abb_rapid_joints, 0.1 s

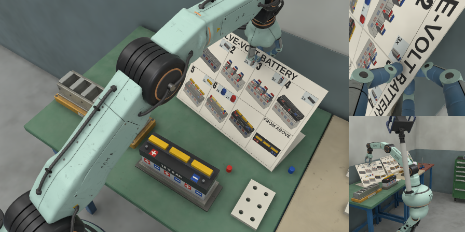R joints 11 41 45 1 70 2, 687 -134 257, 27 -7 -96, 94 -21 28, 14, tips 0 -15 147, 12 9 145, -11 10 146. Torso joints 280. Base. Camera -59 -336 938, 49 34 -80, 57 -82 1
MoveAbsJ [11.0,41.4,44.9,0.6,70.2,1.9], vmax, fine, tool0;
g_MoveTo 13.9;
Set_thumb [0.0,-15.2,146.6];
Set_index [11.6,8.8,145.2];
Set_middle [-11.4,9.9,145.6];
Set_torso [280.0];
Set_base [0.0,0.0,0.0];

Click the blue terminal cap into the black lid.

MoveAbsJ [10.0,42.3,43.1,-0.1,70.6,3.0], vmax, fine, tool0;
g_MoveTo 0.1;
Set_thumb [0.0,-7.6,143.5];
Set_index [8.0,4.8,143.2];
Set_middle [-7.5,4.1,143.3];
Set_base [-0.2,0.1,0.0];
